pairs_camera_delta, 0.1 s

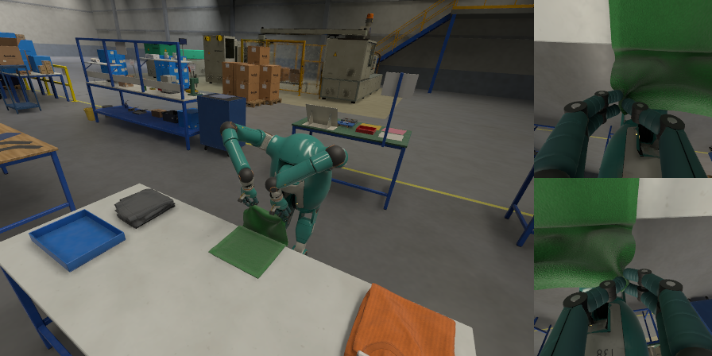R -90 142 1399, 4 66 75, -87 -35 35, 0, tips 0 -5 141, 12 8 144, -12 8 145. L 84 201 1306, 24 73 64, -83 -18 52, 0, tips 0 7 142, 12 -8 145, -12 -11 145. Base. Camera 909, 5 -89 -45

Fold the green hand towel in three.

R: position x=-8 y=+17 z=-6 rotation rx=+1.7 ry=+0.5 rz=-0.9 thumb thumb_x=+0 thumb_y=+19 thumb_z=-11 index index_x=+0 index_y=-19 index_z=-9 middle middle_x=+0 middle_y=-18 middle_z=-9 | L: position x=-8 y=+17 z=-5 rotation rx=+1.9 ry=+0.6 rz=-1.0 thumb thumb_x=+0 thumb_y=-21 thumb_z=-12 index index_x=+0 index_y=+20 index_z=-10 middle middle_x=+0 middle_y=+21 middle_z=-10 | base forward=+0 left=+0 turn_left=+0.0
